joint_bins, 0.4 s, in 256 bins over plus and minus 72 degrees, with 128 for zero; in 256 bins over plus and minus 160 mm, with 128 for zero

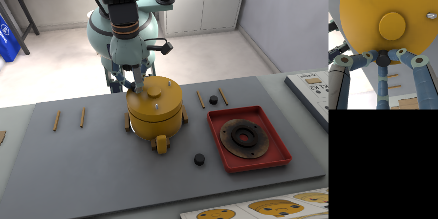R joints -4 20 110 -1 41 51, 441 34 143, 0 0 -100, 70 -72 0, 19, tips 0 -18 146, 16 9 146, -15 8 147. Torso joints 273. Base. Camera 881 52 518, -66 9 -74, 16 99 -2

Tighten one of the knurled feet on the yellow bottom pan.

128 128 128 128 128 219 8 128 128 128 128 128 128 128 129 128 128 128 128 128
